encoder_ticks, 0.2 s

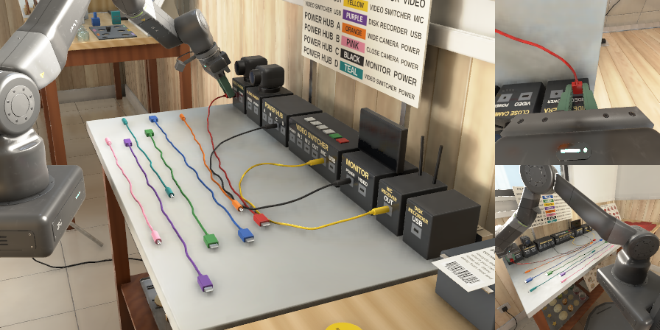R joints -66 61 61 -29 40 63, 472 608 51, 42 18 -89, -38 92 0, 19. Torso joints 430. Camera 548 -1053 534, -1 92 -40, 100 1 0
1300,2744,2747,1722,2507,2760,19,430

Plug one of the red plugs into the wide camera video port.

1298,2742,2749,1721,2510,2765,34,430
